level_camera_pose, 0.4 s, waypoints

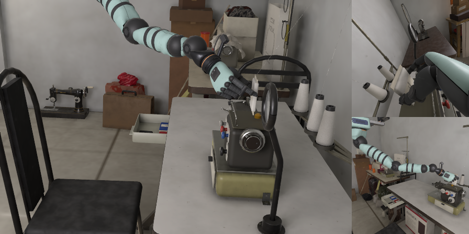R 237 347 1148, 86 50 -10, -16 8 -98, 43, tips 13 0 125, 23 70 125, 5 45 63, -12 43 56, -28 40 51. Base. Camera 742, 1 35 94, 100 -4 0
R559587537586550490484508402043t500500500i500500500m500500500r500500500l500500500 B500500500

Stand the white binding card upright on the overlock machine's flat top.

R559593537586550489484507402028t505524500i498478492m500499501r500499500 B501500500
